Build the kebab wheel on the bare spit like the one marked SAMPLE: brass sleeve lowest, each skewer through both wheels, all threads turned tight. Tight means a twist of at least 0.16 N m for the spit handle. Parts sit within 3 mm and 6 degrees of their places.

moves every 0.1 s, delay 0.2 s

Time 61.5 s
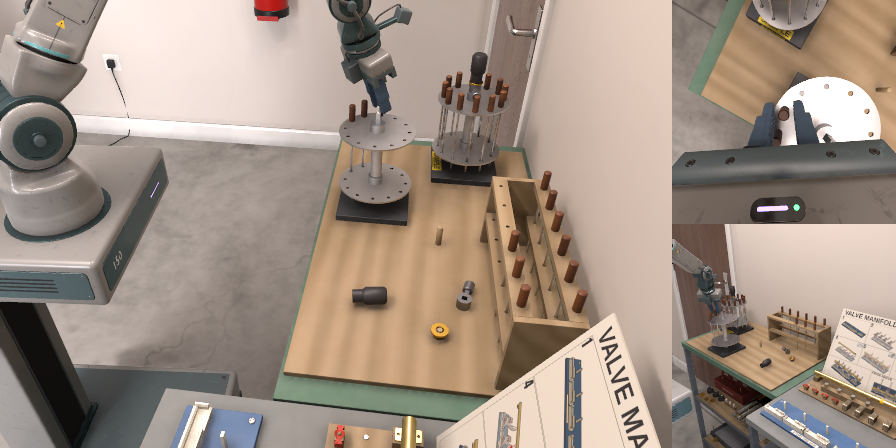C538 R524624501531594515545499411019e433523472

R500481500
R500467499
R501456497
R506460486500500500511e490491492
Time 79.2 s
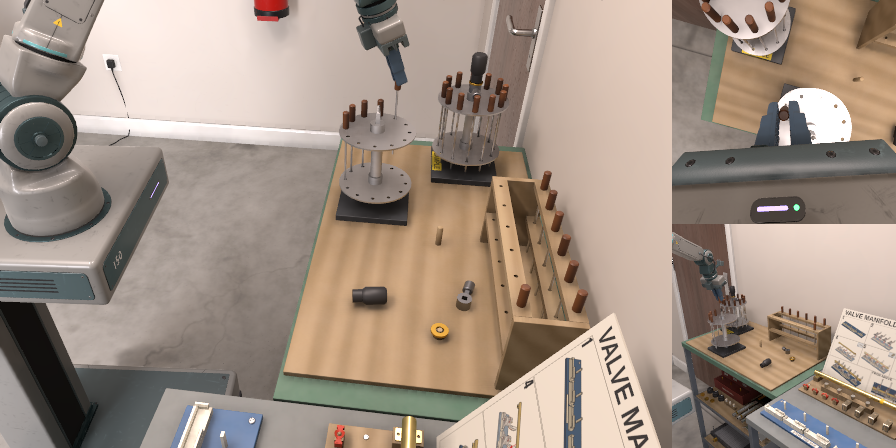C538 R532614497534594507521499402011e434524473

R500517499e506505503
R500515500e505505503
R500512500e504504502
R500507500e502502501
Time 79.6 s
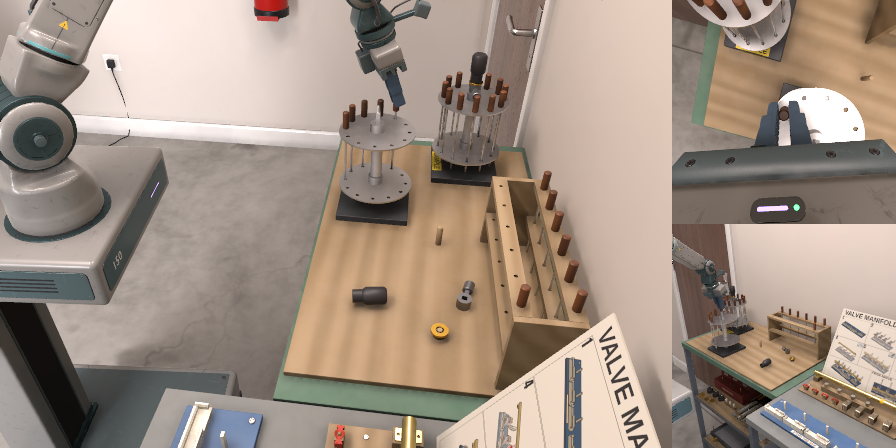C538 R532621497534594507521499402011e436526474

Re501500500
hold
hold
R500500500500500500510
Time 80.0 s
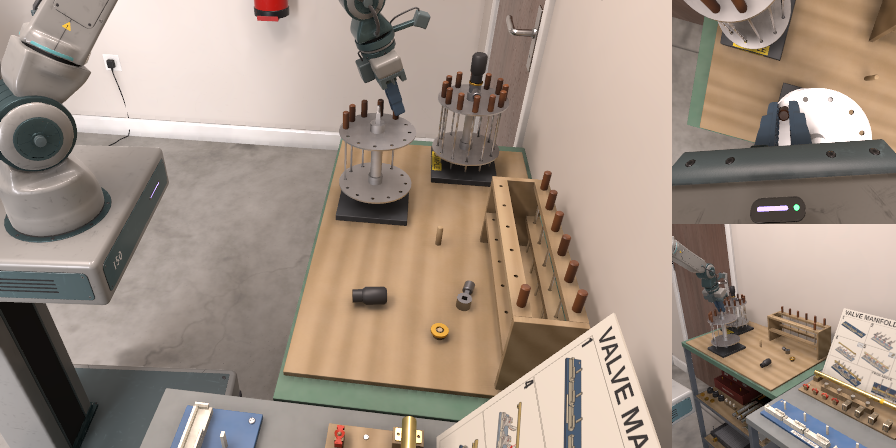C538 R532624497535594507521499402011e437527475

R500499500500500500508
R500497500
R500486500
R500473499
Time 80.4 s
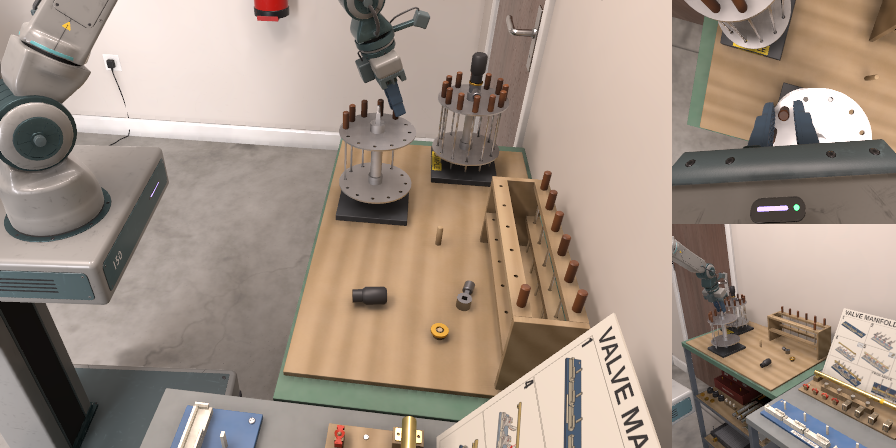C538 R532624497534594507521499402019e437527475

R501459496
R502454490500501500511
R507468473500502500500
R512488457500503500500
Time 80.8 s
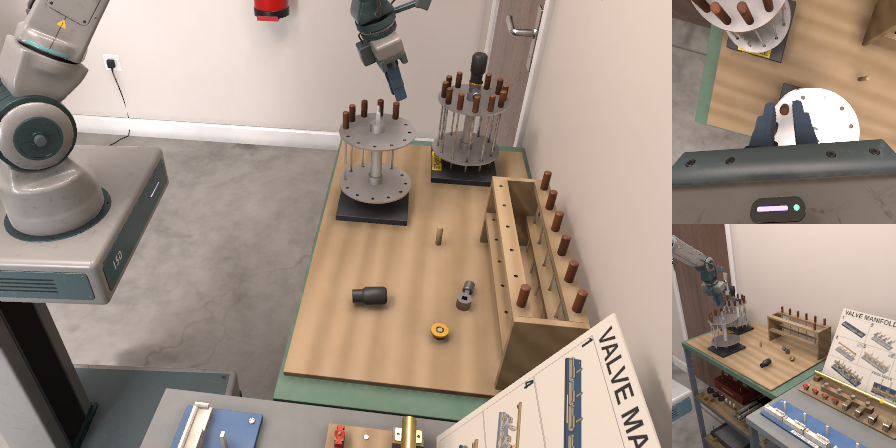C538 R532611496535594507521499402019e432522471

R515502448500503500500
R515506446500503500500
R514507446500504500500
R515508446500504500500
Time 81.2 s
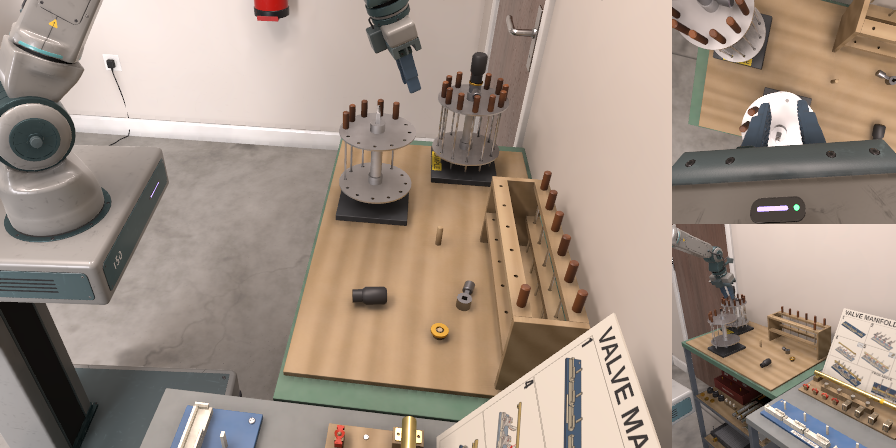C538 R537606478535594505517499401030e435521463

R515508447500503500500
R514507447499503500500
R514507447499504500500
R514508446500504500500
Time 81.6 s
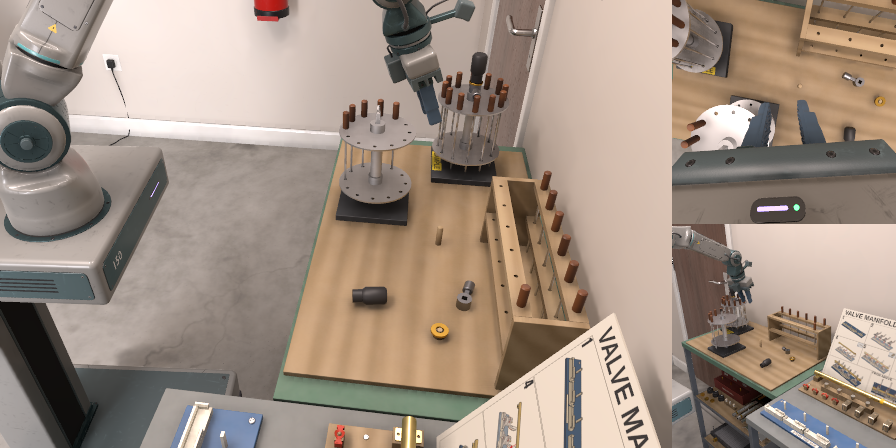C538 R543609455535594504512499401030e441523454

R515508446500503500500e517511481
R514507446500503500500e517512481
R514507447500504500500
R514507447500504499500
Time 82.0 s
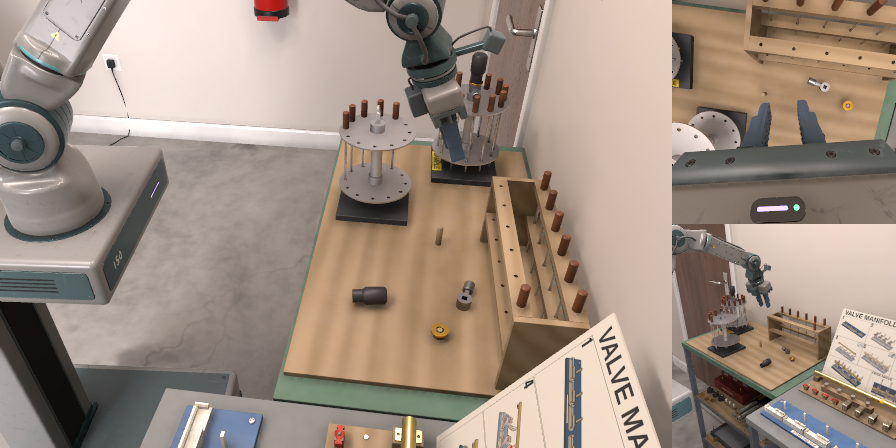C538 R549613432535594501507499400030e448527446

R515508446500503499500
R514508446500503500500
R514508447500504500500
R514507448500504500500
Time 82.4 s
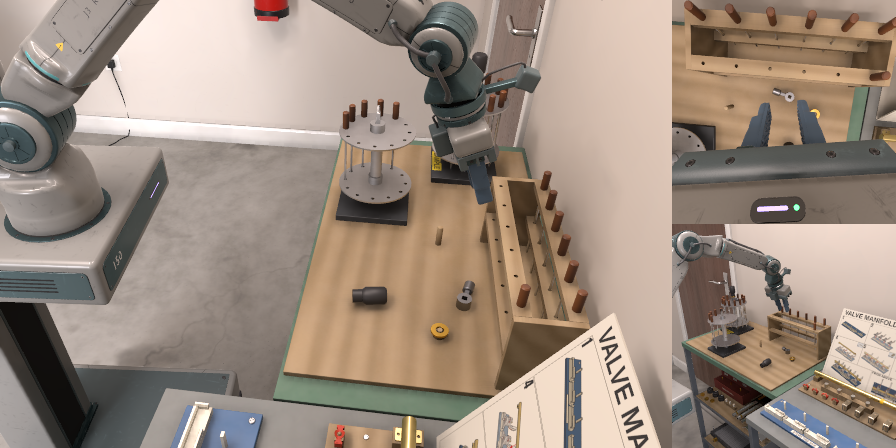C538 R554616409535594500501499400030e456535435

R514508449499503500500
R513511452499503499500
R509517466
R505521480500502500500
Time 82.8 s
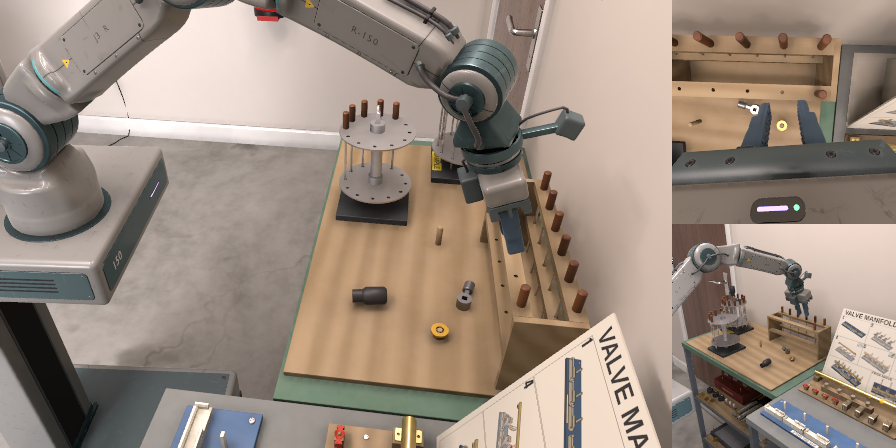C538 R560619386534594497496498400030e463545422

R503522492500501500500
R502520497
R500513500
hold
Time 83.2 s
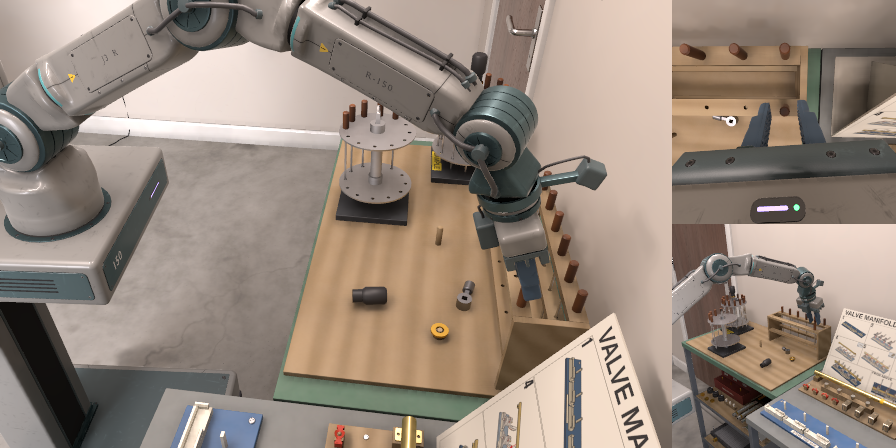C538 R562628378534594497494499400030e466552418

hold
R500499500500500500470
hold
hold
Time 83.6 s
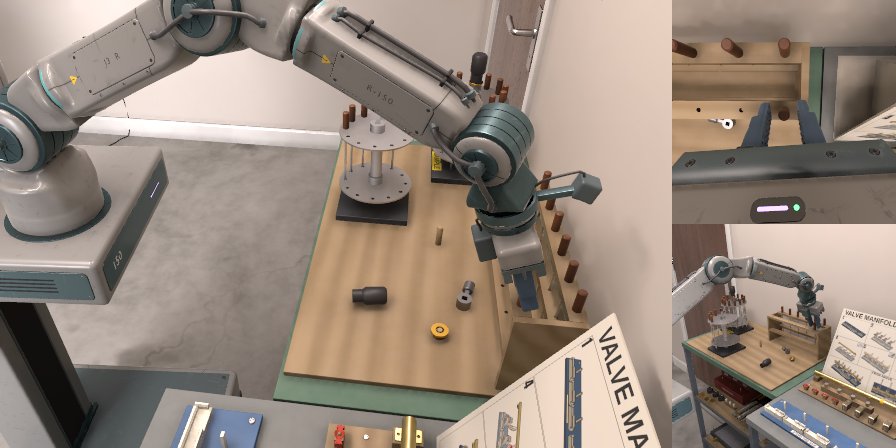C538 R562630379535594497494499400027e466552419

hold
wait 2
R500487500
R500472500
R500457500
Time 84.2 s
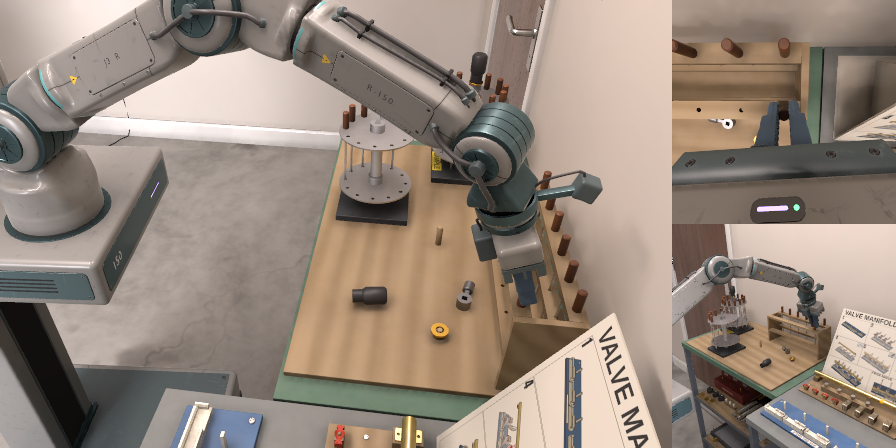C538 R562630379534594497494499400011e466551419

R500449500
R500445500
R499445500
R499446500
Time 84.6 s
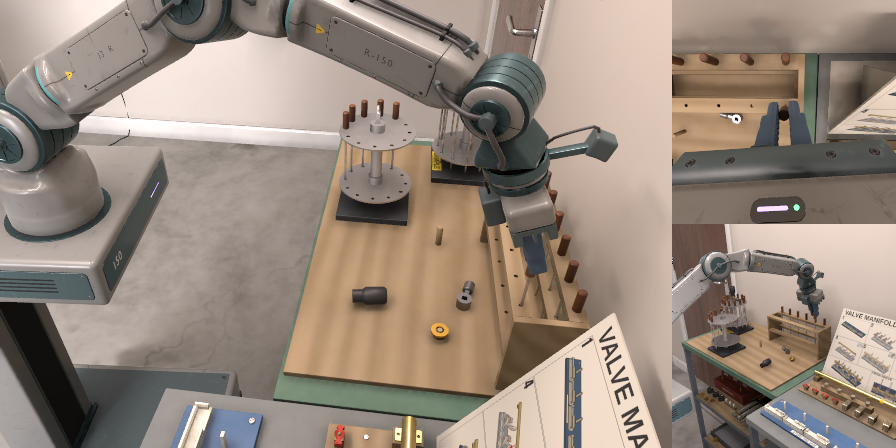C538 R563611379535594497494499400011e463547419

R498447502
R492457515
R484470530e482469527
R478483543
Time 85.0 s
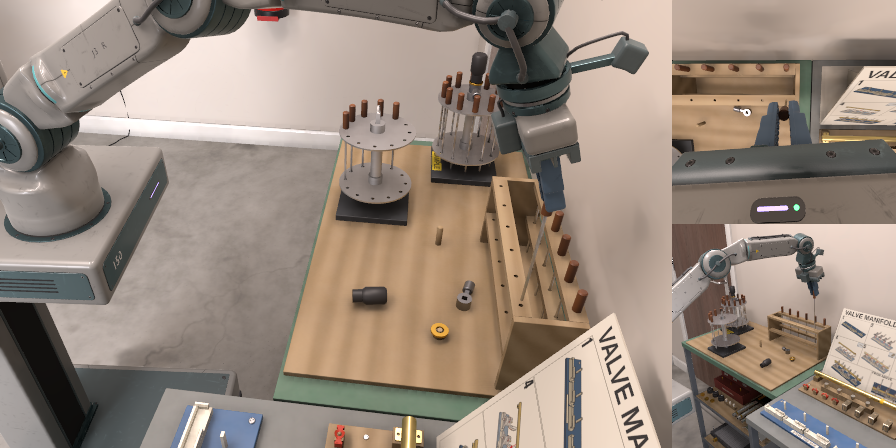C538 R562588379535594496494499400011e461544418

R474493547
R473499548
R473499548
R473499548
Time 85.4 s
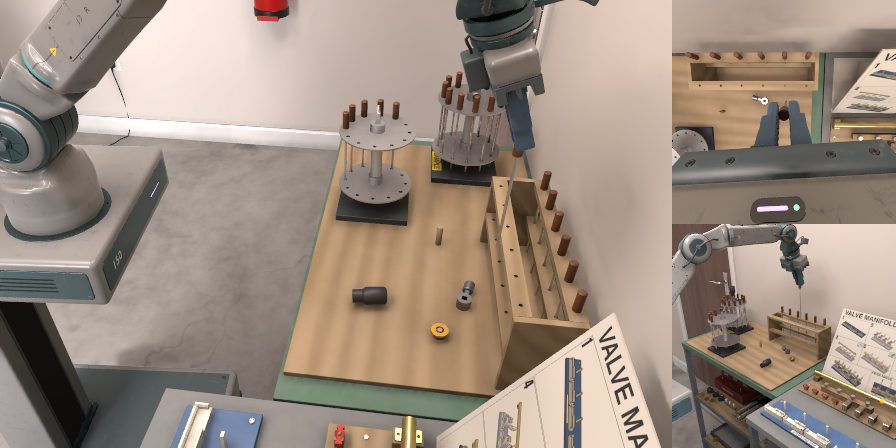C538 R552582397535594497494499400011e448527434

R473499548
R473499548
R474499548
R474499548
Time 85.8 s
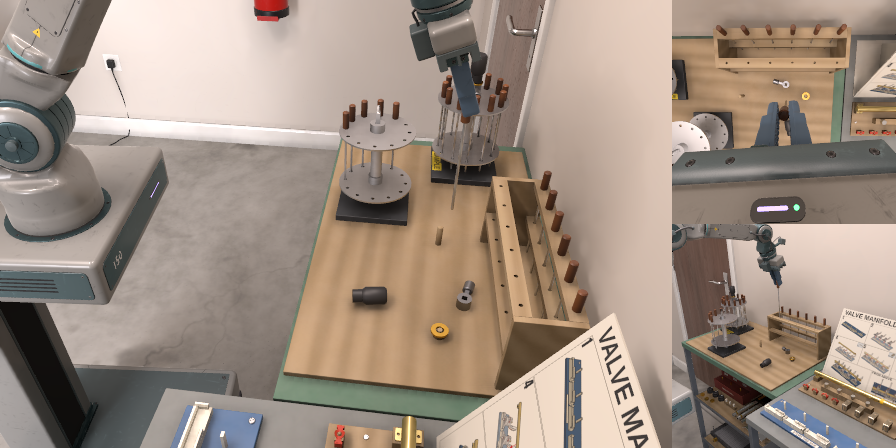C538 R541582418535594497494499400011e434517444

R474499548
R473498548
R474498548
R474499548
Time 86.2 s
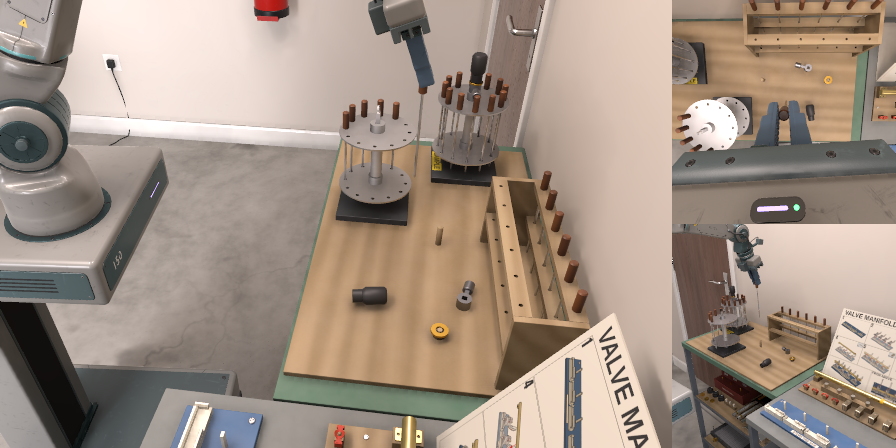C538 R530581439535594497494499400011e421511449

R474499548
R473499548
R473500548
R476503545
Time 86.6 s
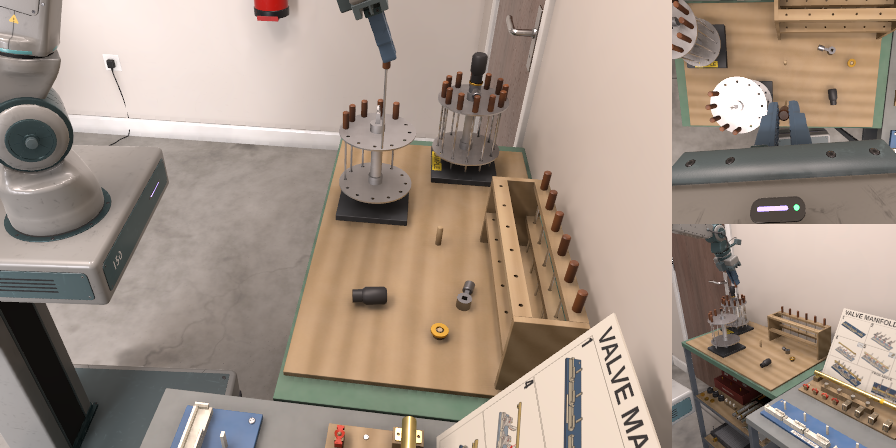C538 R519581460535594497494499400011e412508451

R479507539
R486514525
R493518512
R498513503
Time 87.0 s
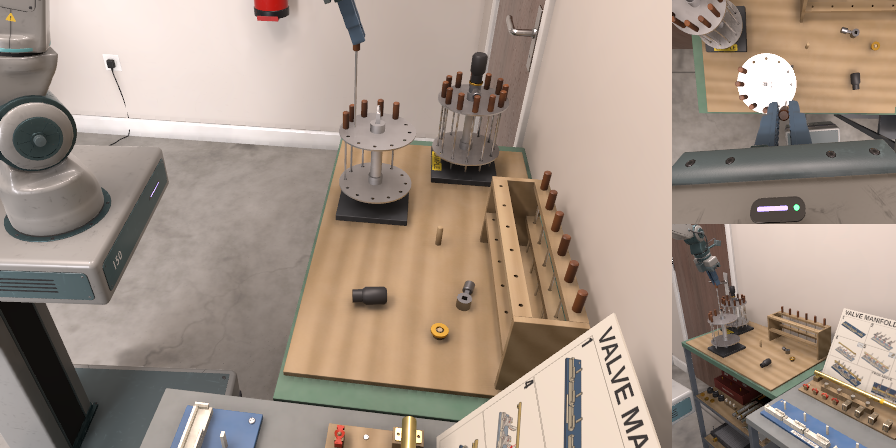C538 R509583478535593497494499400011e408508453

hold
hold
hold
R501504500
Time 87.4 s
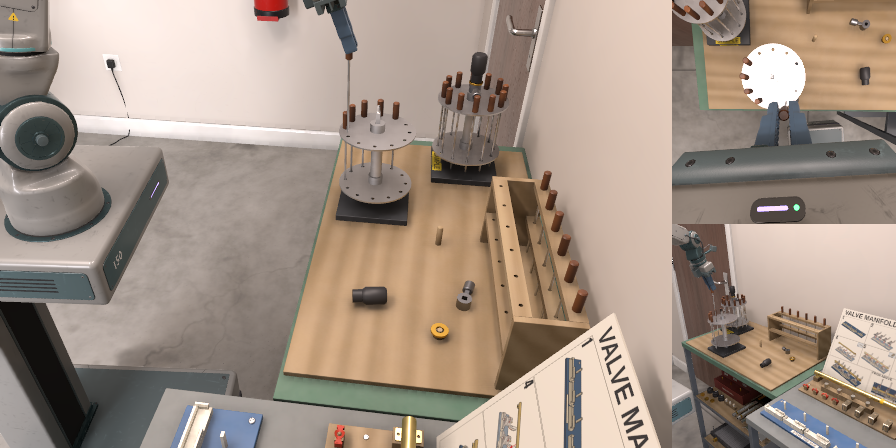C538 R508587480535594498494500400011e408508453

R501508500
R500515500
R500521500
R500531500
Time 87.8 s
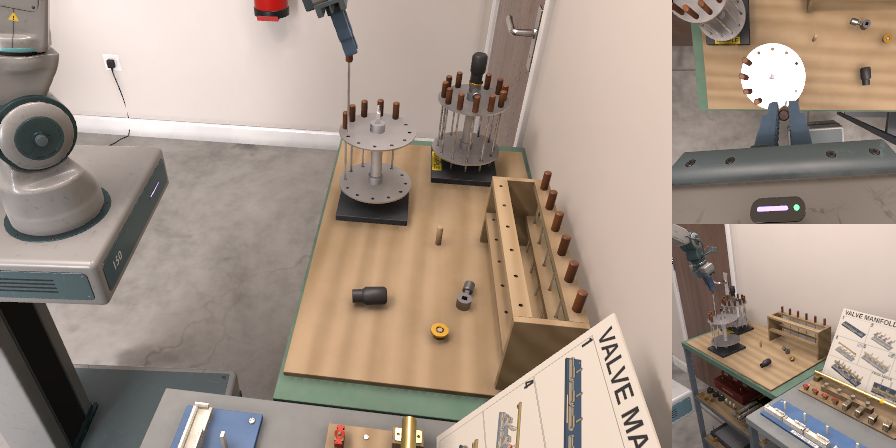C538 R509590480535594498494500400011e409508454

R500541500
R500545500e513507515
R500543500
R500533500
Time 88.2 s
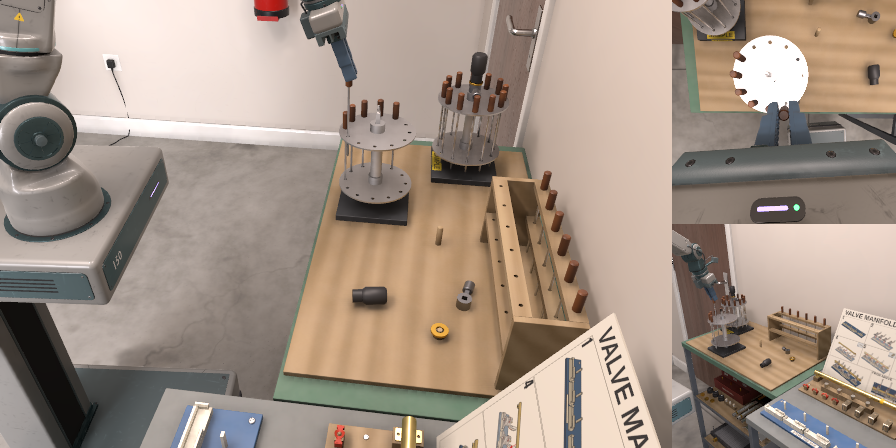C538 R509604480535594498495500400011e414510458

R500523500
R499518500
R499517500
R500516499
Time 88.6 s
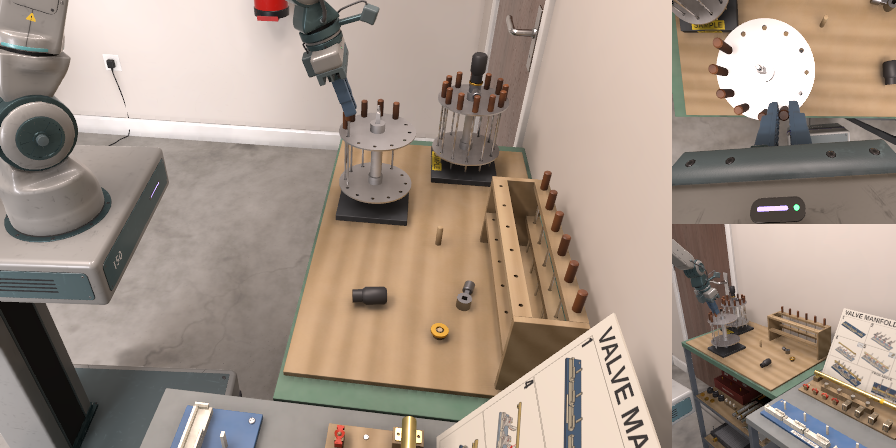C538 R509618480535594498495500400011e419513462

R500512499
R500507500
hold
hold
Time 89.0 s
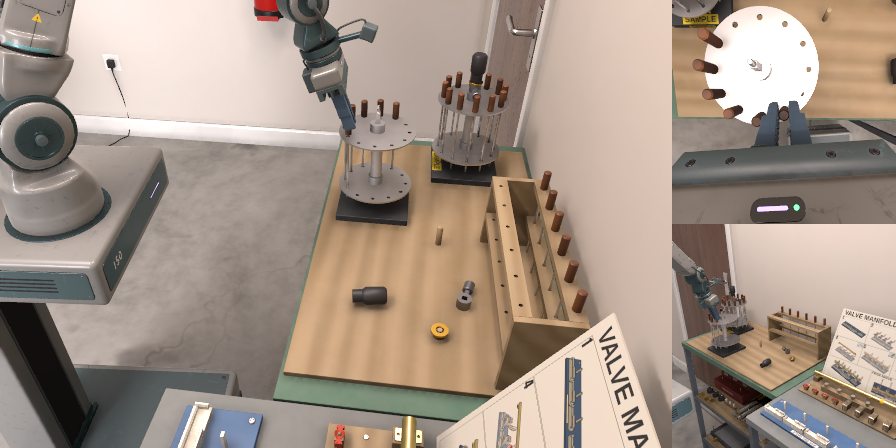C538 R508624480535594498495500400011e421514464

hold
hold
hold
R500500500500500500510
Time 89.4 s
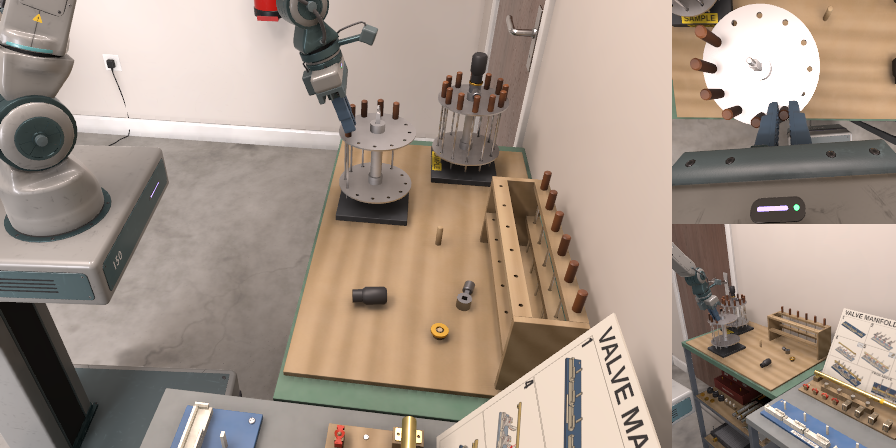C538 R509624480535594498495500400011e421514464

R500500500500500500508
hold
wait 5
R500493500
R500482500
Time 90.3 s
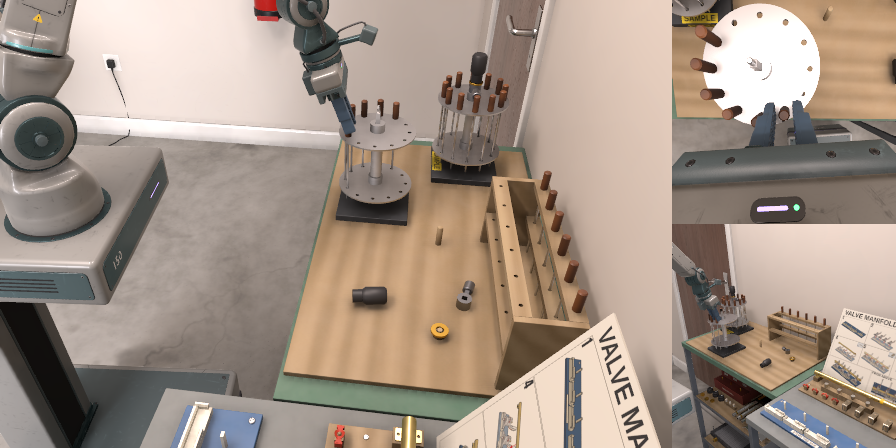C538 R509624480535594498495500400019e421514464

R501469499
R502458499
R512461495500501498511
R528475488500503496500
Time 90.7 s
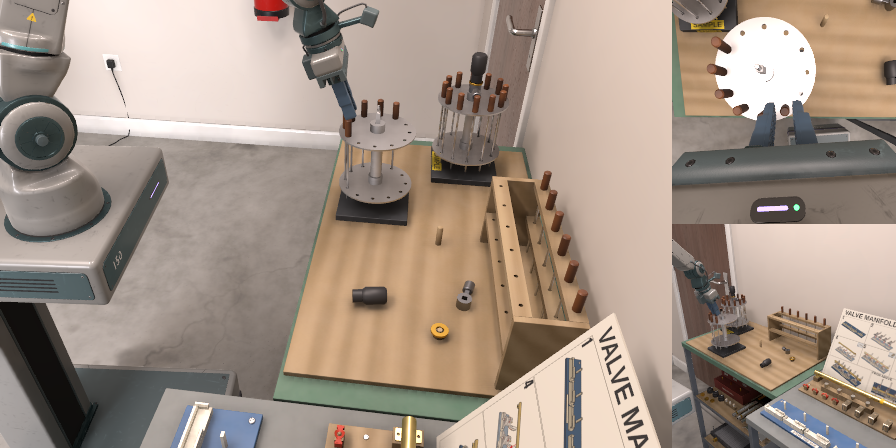C538 R509612480535594498495500400019e416511460

R542493482499504495500
R548504481499504495500
R548508480499504494500
R548509480500505494500
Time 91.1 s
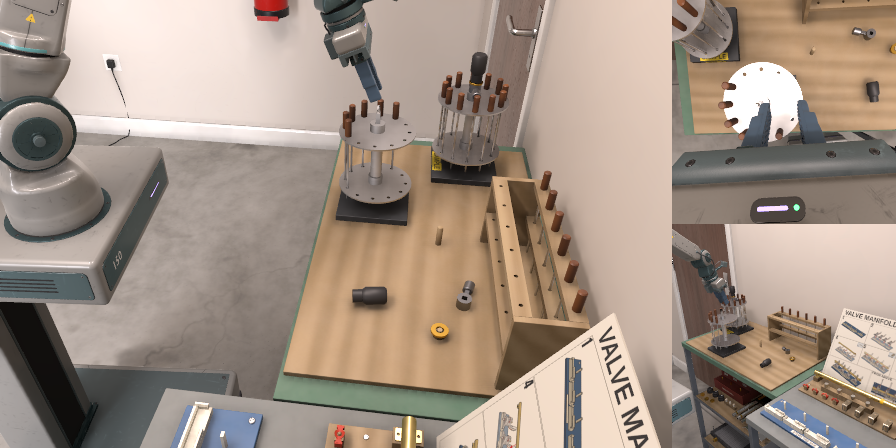C538 R524606474541591495490499401030e423514461

R548510480500505494500
R548510480499504494500
R548509480499504493500
R547509480499504493500
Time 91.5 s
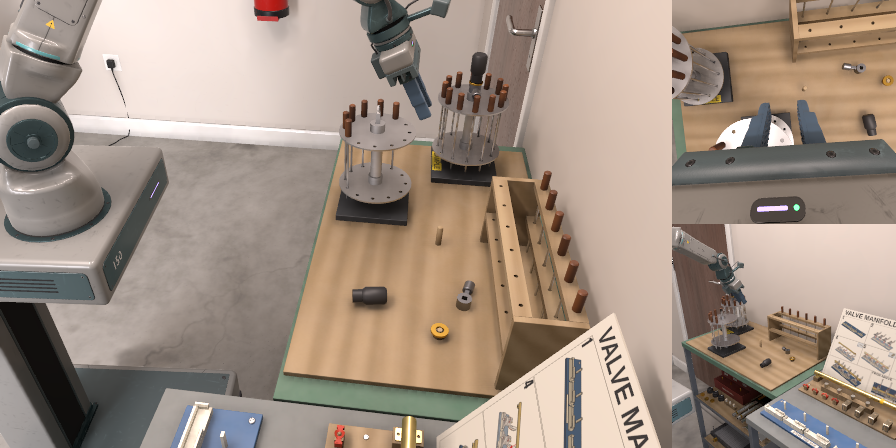C538 R545610465548587491483499401030e437522463

R547510480499504494500
R548510480499504494500
R548509480498504493500
R547509480498505493500
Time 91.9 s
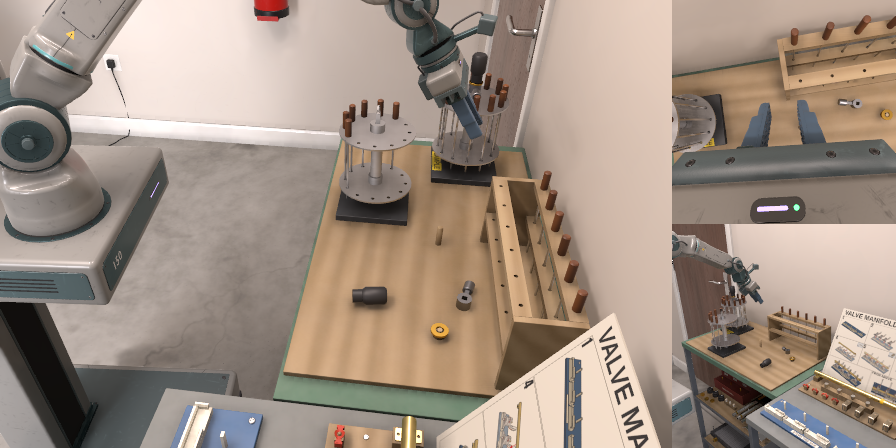C538 R565614456554583487477499403030e451534463

R545510482499504494500
R542513482499504495500
R533516486499503496500
R520520493499502497500
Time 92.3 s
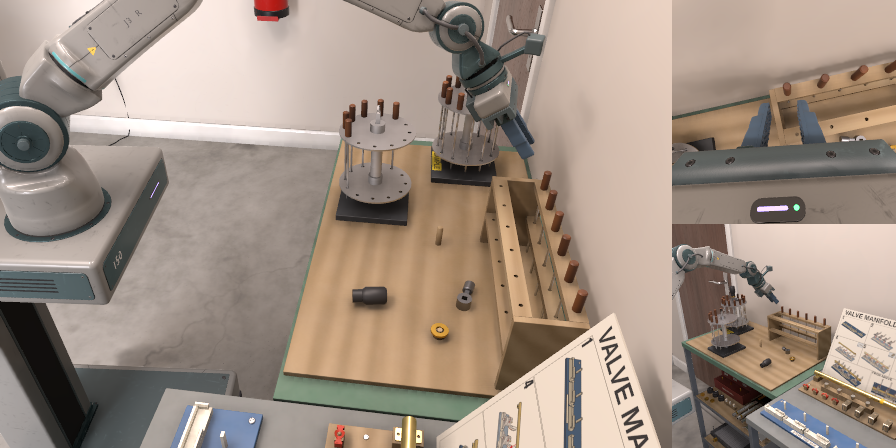C538 R584619447560578481471499404030e465549461

R509520497
R503520499
R501514499500500499500
R500508500
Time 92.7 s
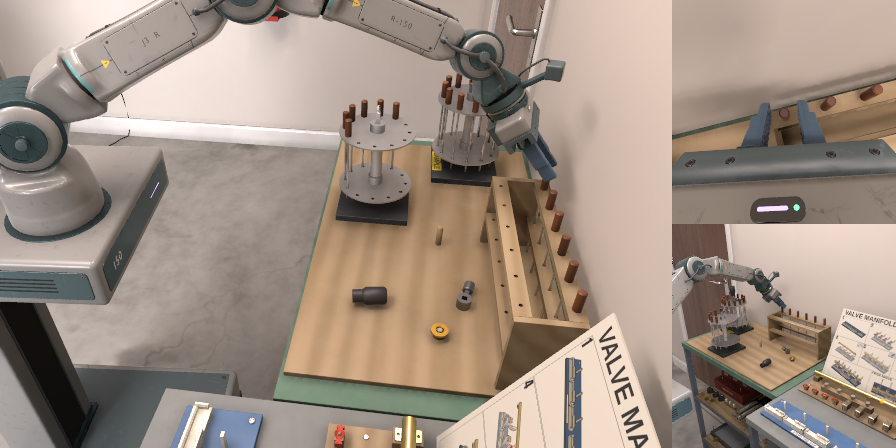C538 R590627445561576479469499405030e470558460

hold
hold
R500499500500500500470
hold
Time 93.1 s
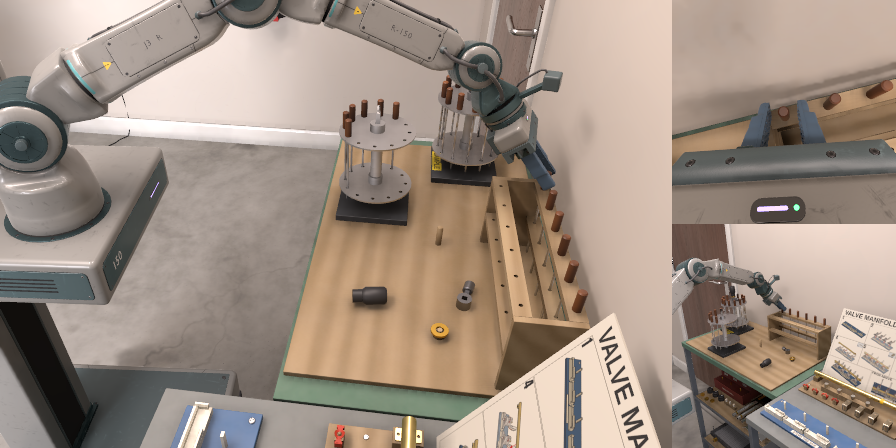C538 R590629445562576479469499405030e470559461

hold
hold
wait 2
R500488500
R500474500
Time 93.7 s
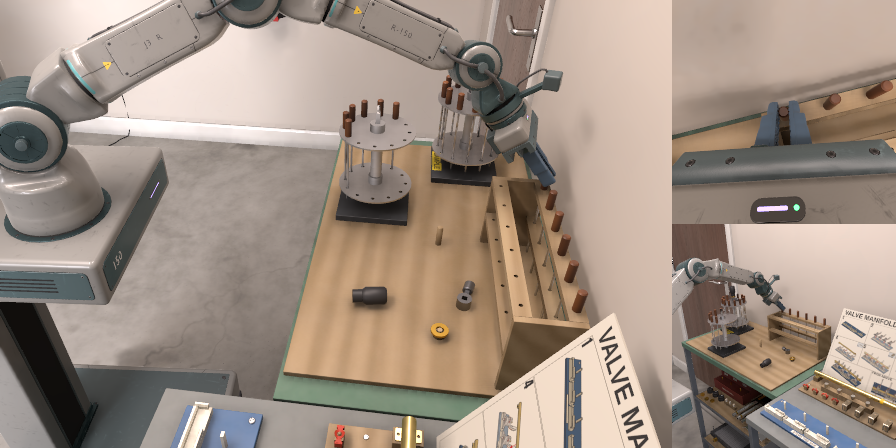C538 R590629445562576479469499405011e470559461

R500460500
R500453500
R500448500
R499447500
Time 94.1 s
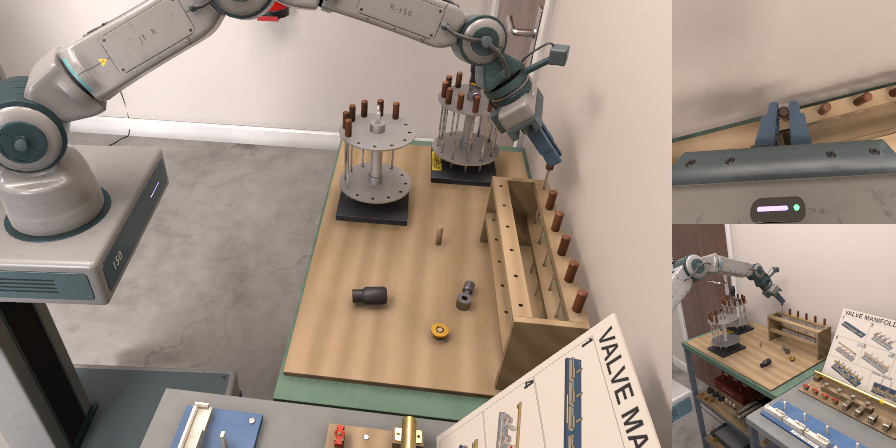C538 R590614445562576479469499405011e467553459

R500447499
R499448500
R494451505500501500500
R487457512500502500500
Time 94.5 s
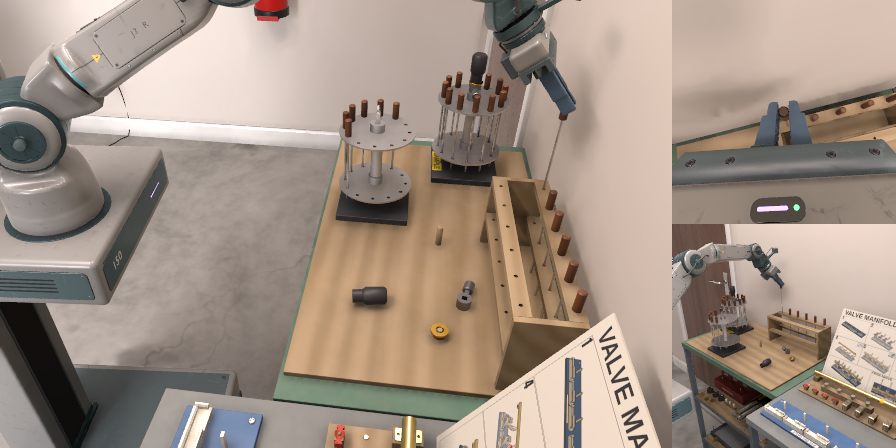C538 R590591445562576479469499405011e466549456

R475473521500503500500
R465489529500505500500
R459498533499506500500
R459500534499506500500e462475532
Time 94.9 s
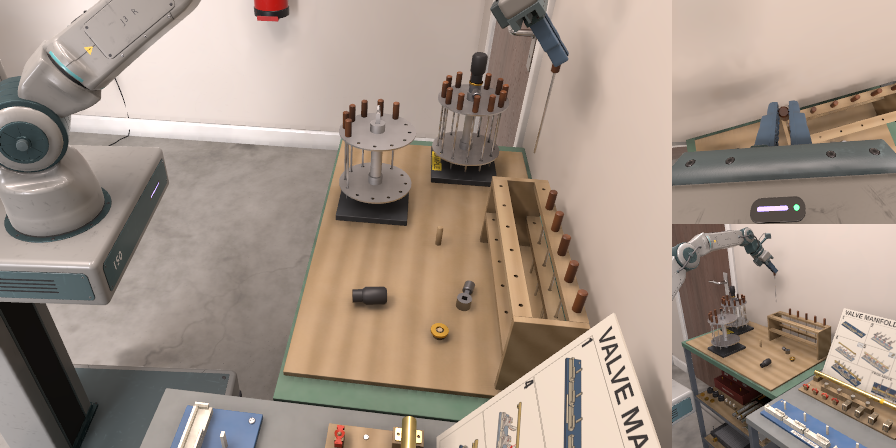C538 R580579454561576477464500407011e457539462

R460501533500506500500e464480529
R459500532500506500500e466483525
R459500532500506501500e467486522
R460500533500505501500
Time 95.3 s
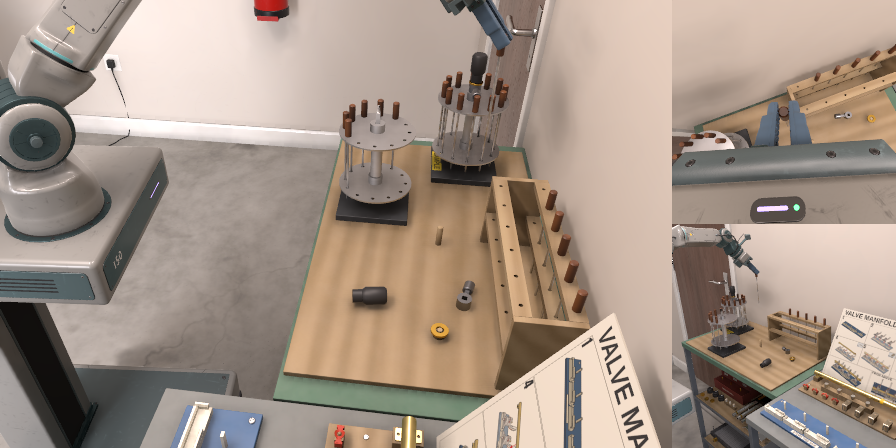C538 R563579468559575471457500410011e441530474

R460501534500505500500
R460502533500506500500
R463505530500506501500
R469509525500505501500
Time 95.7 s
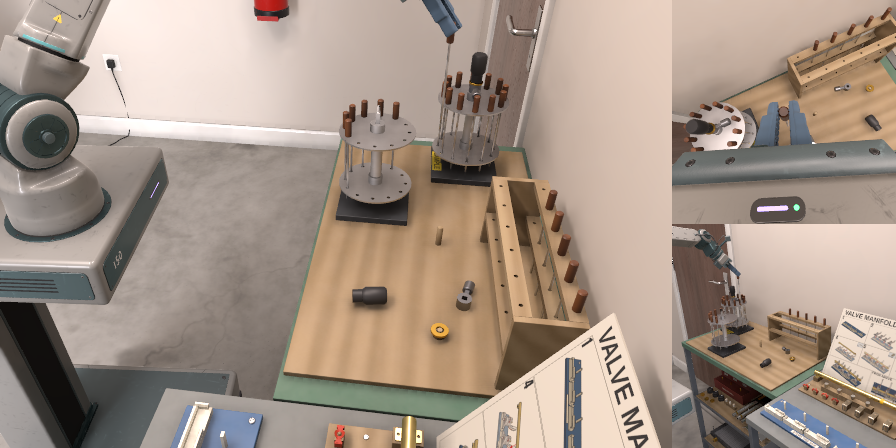C538 R546580483557575467450500414011e427525483

R480515516
R490517507500501500500
R498512502
hold
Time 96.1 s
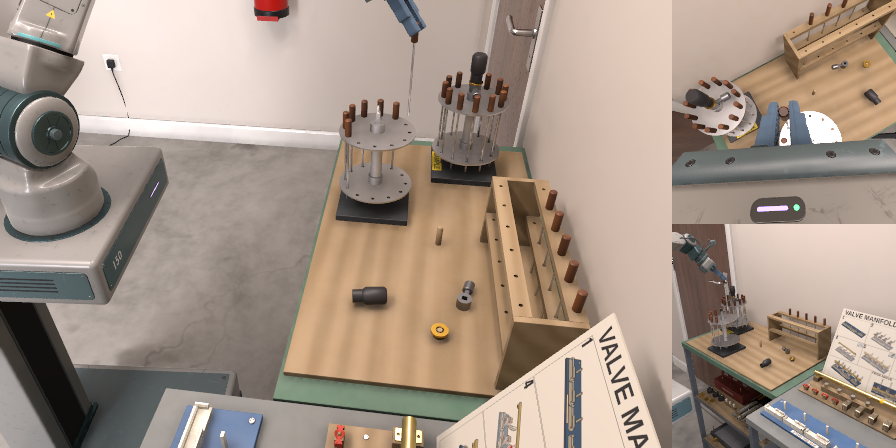C538 R536585490555576464446500416011e421525487

hold
R500500499
hold
R500504500
R500508501
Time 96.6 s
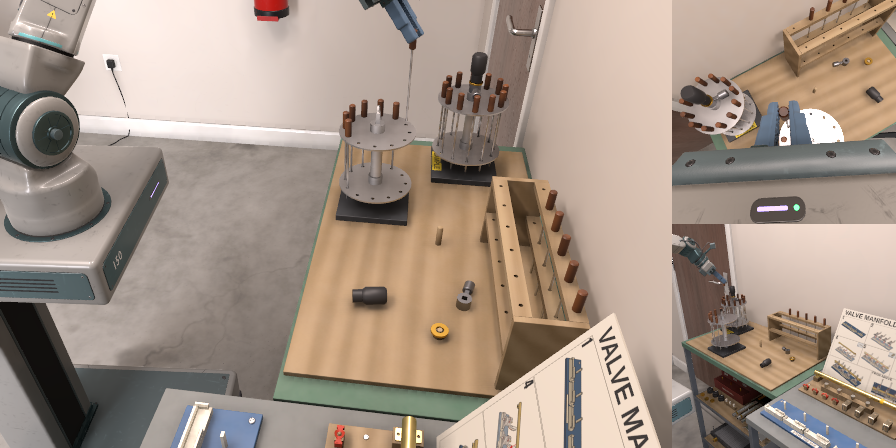C538 R537586491555576464446500416011e421525487

R500514501
R500521500
R500532499
R500540500
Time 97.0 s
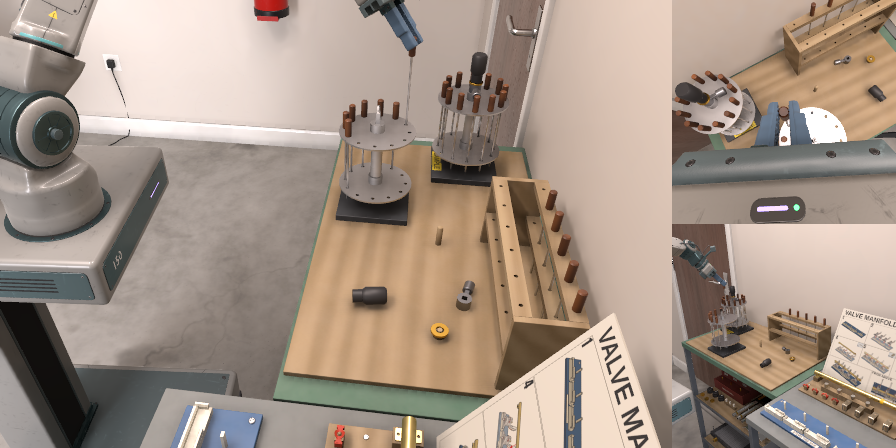C538 R536592491555576464446500416011e422526489

R500545500
R499544500
R499534500
R500524500
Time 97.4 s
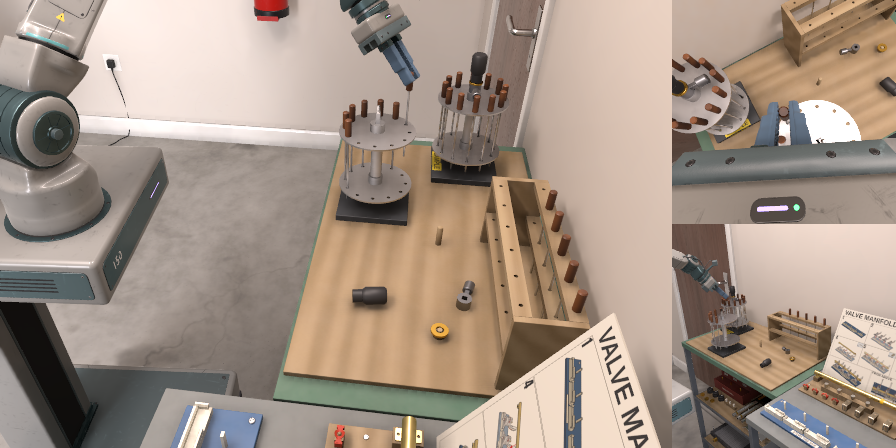C538 R537610491555576464446500416011e425532495

R500519500
R500518500
R500515500
R500512499
